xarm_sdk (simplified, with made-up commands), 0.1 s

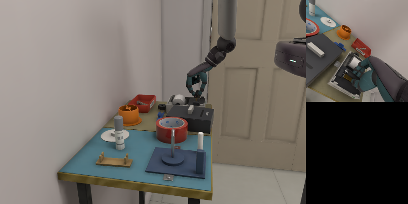R 392 -235 85, 0 1 -100, 99 -13 0, 10, tips 15 31 124, 23 56 125, 6 56 126, -10 42 56, -22 42 51. Camera 484 794 387, 9 -94 -32, -100 -9 -2
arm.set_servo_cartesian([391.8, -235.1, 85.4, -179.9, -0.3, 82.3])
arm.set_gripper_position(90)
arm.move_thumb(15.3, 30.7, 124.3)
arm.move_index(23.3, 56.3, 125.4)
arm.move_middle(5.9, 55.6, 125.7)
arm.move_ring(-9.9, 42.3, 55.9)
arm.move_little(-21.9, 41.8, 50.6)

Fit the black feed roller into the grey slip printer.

arm.set_servo_cartesian([390.6, -235.0, 79.8, -180.0, 0.4, 85.4])
arm.set_gripper_position(0)
arm.move_thumb(16.2, 45.7, 119.8)
arm.move_index(22.1, 49.2, 123.0)
arm.move_middle(5.3, 48.4, 122.5)
arm.move_ring(-10.0, 42.5, 55.7)
arm.move_little(-21.5, 41.8, 50.5)
